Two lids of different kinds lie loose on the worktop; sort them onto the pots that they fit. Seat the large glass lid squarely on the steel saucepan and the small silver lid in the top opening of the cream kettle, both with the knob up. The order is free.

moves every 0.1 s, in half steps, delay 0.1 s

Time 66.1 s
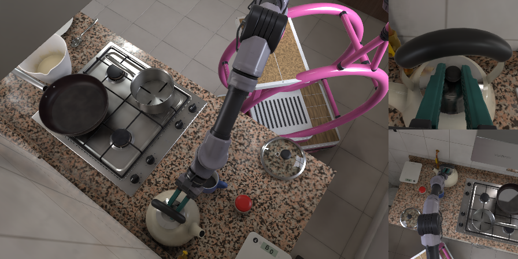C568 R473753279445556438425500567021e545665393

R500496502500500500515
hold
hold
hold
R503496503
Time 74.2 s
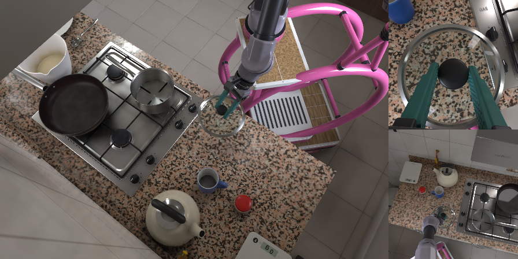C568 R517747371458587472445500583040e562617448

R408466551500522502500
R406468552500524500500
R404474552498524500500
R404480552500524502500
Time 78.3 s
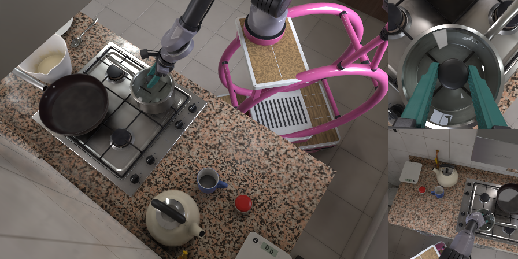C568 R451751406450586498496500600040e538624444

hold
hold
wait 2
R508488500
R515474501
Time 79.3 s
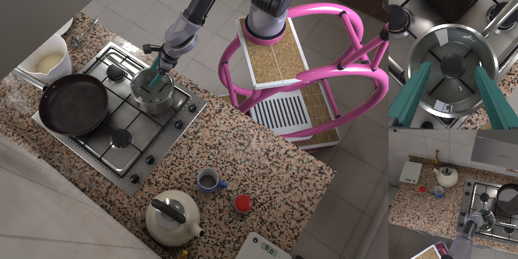C568 R455743406450586498496500600062e543620450

R537424501
R533432500
R525448502
R519464502
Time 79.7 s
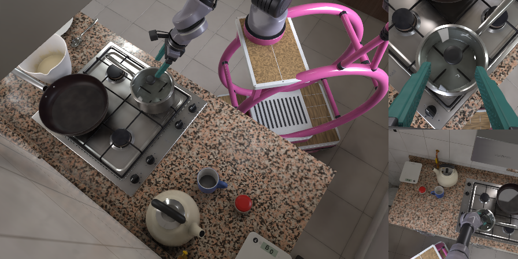C568 R462727406450586498496500600062e553615461

R510480500
hold
hold
hold
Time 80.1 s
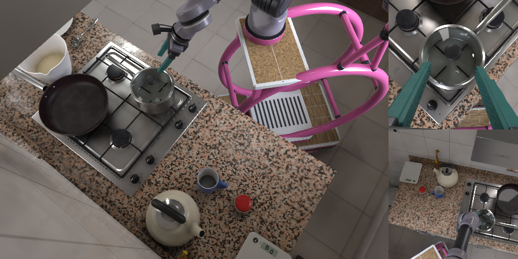C568 R465722406450586498496500600062e556614464

hold
hold
hold
hold
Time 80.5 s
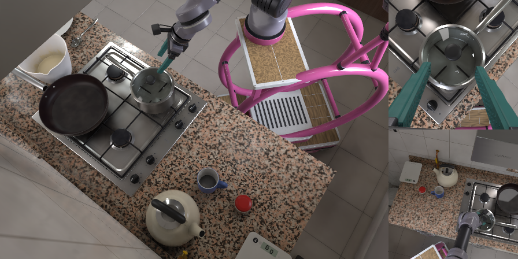C568 R465722406450586498497500600062e556614464

hold
hold
hold
hold
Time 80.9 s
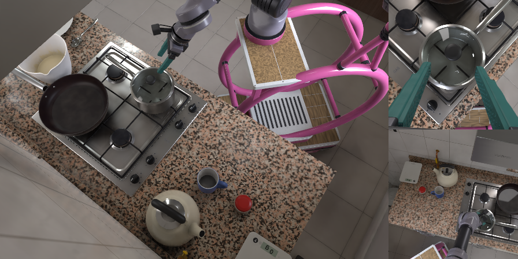C568 R465722406450586498497500600062e556614464

done
